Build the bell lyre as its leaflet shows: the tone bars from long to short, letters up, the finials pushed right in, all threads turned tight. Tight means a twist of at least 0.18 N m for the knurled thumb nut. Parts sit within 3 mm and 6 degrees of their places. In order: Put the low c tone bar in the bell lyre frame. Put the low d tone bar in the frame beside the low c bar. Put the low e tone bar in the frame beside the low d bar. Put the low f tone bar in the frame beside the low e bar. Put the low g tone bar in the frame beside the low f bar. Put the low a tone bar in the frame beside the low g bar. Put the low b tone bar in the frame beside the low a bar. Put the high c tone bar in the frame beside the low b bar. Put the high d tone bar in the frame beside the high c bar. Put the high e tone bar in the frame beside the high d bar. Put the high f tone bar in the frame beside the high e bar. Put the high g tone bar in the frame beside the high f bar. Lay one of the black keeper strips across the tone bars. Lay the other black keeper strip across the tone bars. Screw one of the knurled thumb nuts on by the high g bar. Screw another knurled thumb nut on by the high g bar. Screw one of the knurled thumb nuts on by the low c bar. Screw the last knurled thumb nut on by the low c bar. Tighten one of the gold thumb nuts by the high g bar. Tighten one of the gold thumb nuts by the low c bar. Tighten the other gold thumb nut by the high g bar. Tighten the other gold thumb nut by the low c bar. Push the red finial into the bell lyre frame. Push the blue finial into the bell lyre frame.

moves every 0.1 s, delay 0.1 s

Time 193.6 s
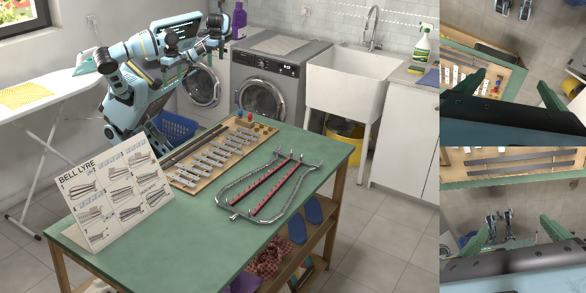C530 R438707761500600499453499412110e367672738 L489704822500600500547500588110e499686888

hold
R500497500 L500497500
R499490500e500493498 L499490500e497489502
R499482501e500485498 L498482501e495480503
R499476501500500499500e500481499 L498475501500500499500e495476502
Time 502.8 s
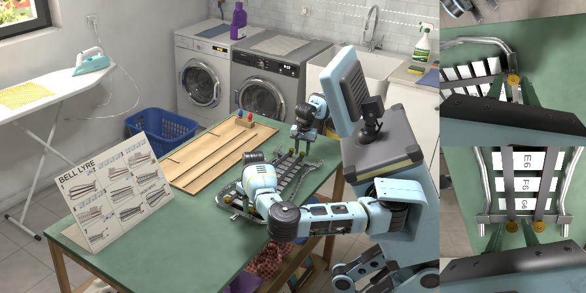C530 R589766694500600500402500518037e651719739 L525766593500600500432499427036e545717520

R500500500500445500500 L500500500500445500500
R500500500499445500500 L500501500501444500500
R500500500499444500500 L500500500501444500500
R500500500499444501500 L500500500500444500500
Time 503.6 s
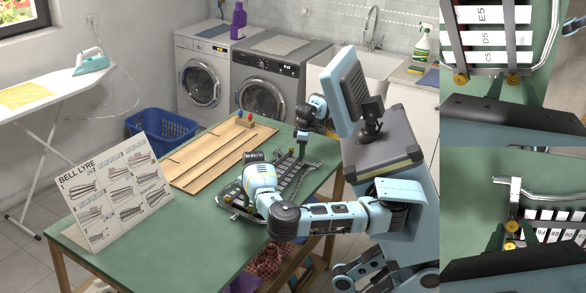C530 R589766694500600500482500402037e651719739 L525766593499600499574500432036e545717520

R500500500500445501500 L500500500500445499500
R500500500500445501500 L500500500500445499500
R500500500499444500500 L500500500500444500500
R500500500499444500500 L500500500500444500500e500497500
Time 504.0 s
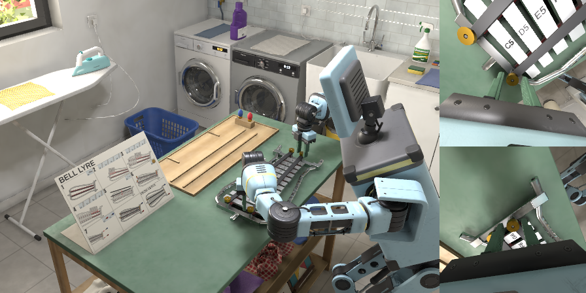C530 R589766694500600500568500427037e651719739 L525766593500600500598500518036e545718520

R500500500500444500500 L500500500500444500500
R500500500500444501500 L500500500500445500500
R500500500499445500500 L500500500500445500500
R500500500499445500500 L500500500500444500500
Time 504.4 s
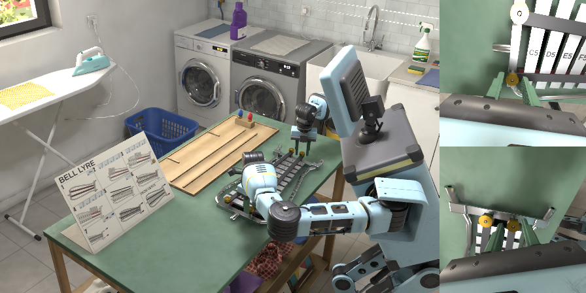C530 R589766694500600500600500492037e651719739 L525766593500600500561500580036e545717520

R500500500499445500500 L500500500500445500500
R500500500500444501500 L500500500500444500500
R500500500500444501500 L500500500500444500500e500497500
R500500500500444500500 L500500500500445500500
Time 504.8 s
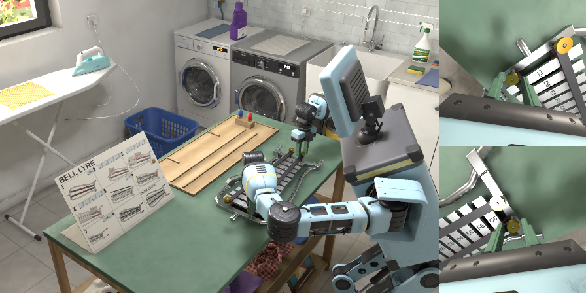C530 R589766694500600500566500575037e651719739 L525766593500600500471500596036e545718520

R500500500499444500500 L500500500500444500500
R500500500499445500500 L500500500500445500500
R500500501500445500500 L500499500500445500500
R500500500500448500500 L500500500500448500500
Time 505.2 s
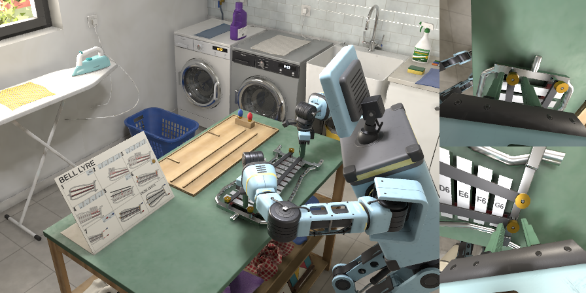C530 R589766694500600500499500600037e651719739 L525766593500600499415500552036e545718520

R500500500500467500500 L500500500500467500500
L500500500500488500500
hold
R500500500500500500500
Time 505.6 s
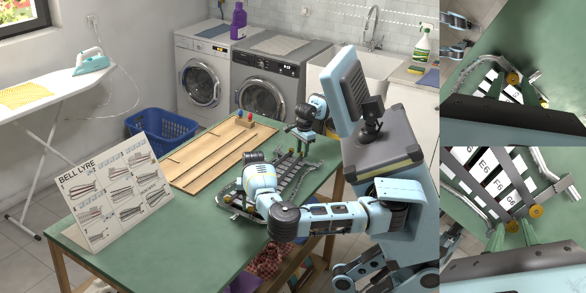C530 R589766694500600500451500587037e651720739 L525766593499600499400499505036e545718520

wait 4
L500501500
hold
hold
hold
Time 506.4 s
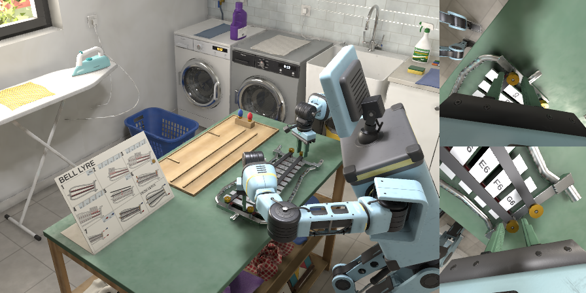C530 R589766694500600500451500587037e651720739 L525766593499600499400499505036e545718520

R500500500500523500479 L500500500500523500478
R500500500500546500500 L500500500500547500500
R500500500500555500500 L500500500500556500500
R500500500501556500500 L500500500500555500500
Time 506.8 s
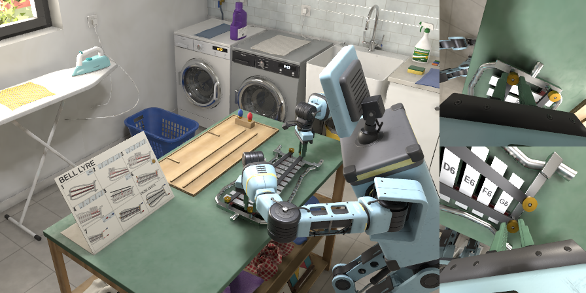C530 R589766694500600500493500600024e651720739 L525766593500600500412500548023e545718520

R500500500501556500500 L500500500500555500500
R500500500500556500500 L500500500500556500500
R500500499500556500490 L499500500500556500500
R500500499501556499500 L499500501500556500500
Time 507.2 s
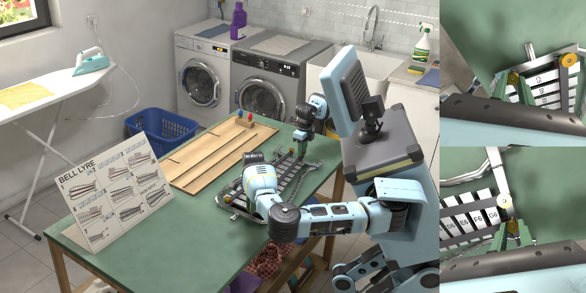C530 R589766695500600500569500572023e652719739 L525766593500600500476500597023e545719519

R500500499501555499500 L499500501500556500500
R499500499500555499500 L499500501500556501500e500496500
R499500499500555500500 L499500501500555501500
R499500499500556500500 L499500502500556500500
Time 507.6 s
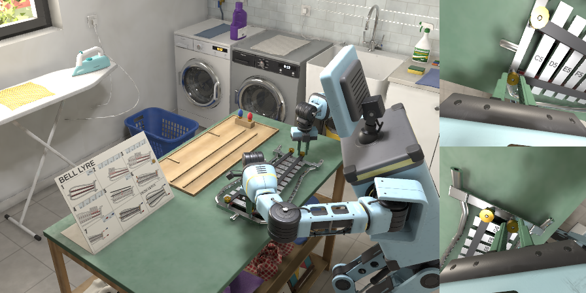C530 R589766695500600500600500497023e652719739 L525766593500600500556501583023e545718519

R499500499500556500500 L500500502500556500500
R498500499500556500500 L500500502500556500500
R498500499500556499500 L500500502500556500500
R498500499500555500500 L500500502501556500500
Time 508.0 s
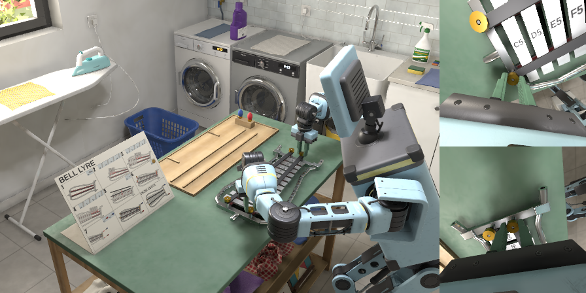C530 R590766695500600500556500417023e652719739 L525766593500600499600500504023e545718520

R498499499501555500500 L500500502501556500500
R497499499501556500500 L500500502500556500500
R497499500501556500500 L501500502500556500500
R497499500501555501500 L501500502501555500500e500497500
